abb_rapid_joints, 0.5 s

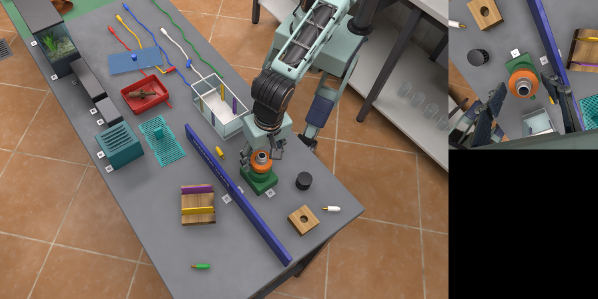R joints -36 41 -39 74 25 74 119, 592 130 118, 0 0 -100, 85 -53 0, 76. Torso joints 293. Base. Camera 1028 313 963, -41 -29 -86, -56 83 -1
MoveAbsJ [-36.3,40.5,-39.0,73.9,25.0,74.2,119.2], vmax, fine, tool0;
g_MoveTo 76.5;
Set_torso [293.3];
Set_base [0.0,0.0,0.0];

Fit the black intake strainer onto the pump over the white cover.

MoveAbsJ [-35.9,39.4,-39.4,70.6,24.1,78.2,120.1], vmax, fine, tool0;
Set_base [0.1,0.0,0.0];
